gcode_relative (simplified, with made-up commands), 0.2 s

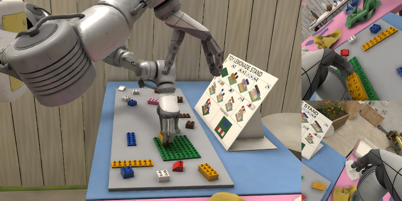R 611 -251 350, 0 0 -100, 100 0 0, 104, tips 9 -10 133, 25 112 135, 7 113 135, -11 113 131. L 590 -7 51, 0 0 -100, -12 99 0, 58, tips 12 -11 134, 26 -85 135, 7 -85 135, -12 -47 60. Base. Camera 447 -998 538, 9 94 -34, 100 -8 2

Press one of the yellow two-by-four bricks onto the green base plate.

T2 G91 G1 X0.7 Y-0.4 Z-1.6 A0.0 B0.0 C0.0 S42.6
